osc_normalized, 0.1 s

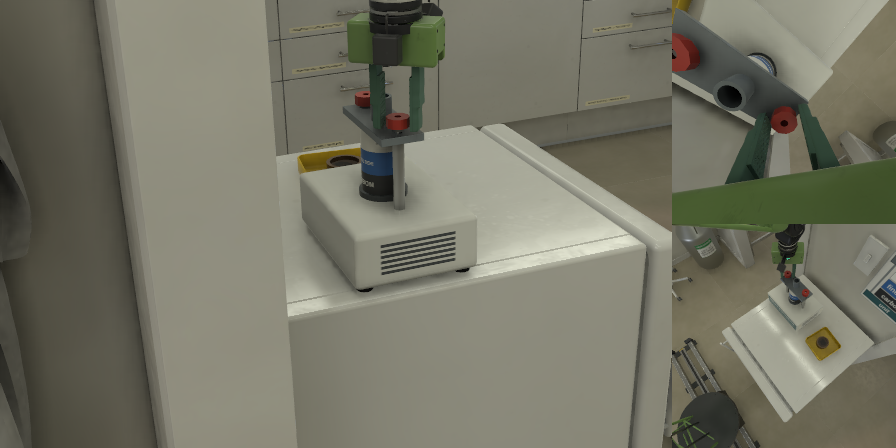R 1004 -39 193, 0 0 -100, -60 80 0, 37. Base. Camera 1713 962 627, -47 -78 -42, -84 54 -4

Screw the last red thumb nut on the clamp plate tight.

[0.000, 0.000, 0.000, 0.000, 0.000, 0.248, 0.29, 0.000, 0.000, 0.000]
